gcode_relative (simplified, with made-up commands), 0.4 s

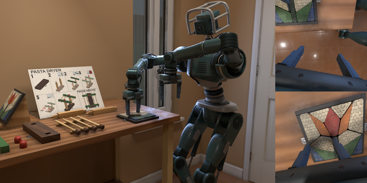R 570 16 44, 0 -1 -100, -98 -18 0, 60. L 410 136 133, -1 1 -100, -100 9 1, 90. Base. Camera 1240 1273 405, -48 -86 -17, -87 48 0

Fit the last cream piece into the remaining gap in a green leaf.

T1 G91 G1 X-0.5 Y0.1 Z-8.9 A0.4 B-0.1 C0.6 S75.5
